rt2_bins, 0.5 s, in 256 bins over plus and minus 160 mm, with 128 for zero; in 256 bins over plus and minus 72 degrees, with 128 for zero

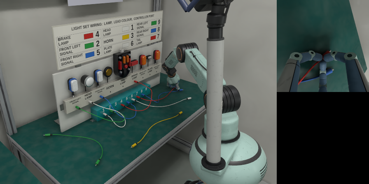R 476 -542 8, -2 -52 -86, -88 -39 26, 7, tips 0 -11 132, 9 6 130, -11 7 131. Base. Camera -292 937 774, 54 -71 -44, -79 -62 2

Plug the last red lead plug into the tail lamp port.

0 128 128 148 128 128 128 255 128 129 128 125 126 127 129 127 128 128 128 128
